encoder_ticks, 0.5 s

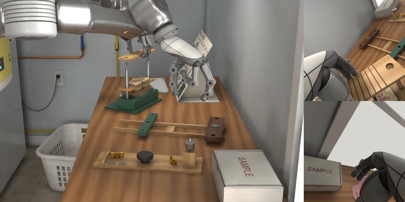R joints 91 69 -86 111 63 -81 97, 703 -296 302, 0 0 -100, 86 -51 0, 66, tips 12 10 134, 26 92 136, 7 92 135, -11 44 71. L joints 8 97 -9 113 101 -49 -8, 545 507 237, 0 0 -100, -87 50 0, 53, tips 13 -16 134, 26 -85 136, 7 -85 135, -11 -47 60. Torso joints 731. Base. Camera 602 -1417 639, 0 95 -31, 100 0 0
3079,2829,1064,3311,2762,1129,3147,66,12,10,134,26,92,136,7,92,135,-11,44,71,2142,3153,1945,3328,3198,1488,1954,53,13,-16,134,26,-85,136,7,-85,135,-11,-47,60,731,0,0,2048

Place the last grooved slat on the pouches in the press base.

3079,2829,1064,3312,2762,1129,3147,66,12,10,134,26,92,136,7,92,135,-11,44,71,2134,3129,1926,3331,3165,1507,1964,38,12,-37,130,25,-74,134,7,-75,133,-11,-46,60,731,0,0,2048
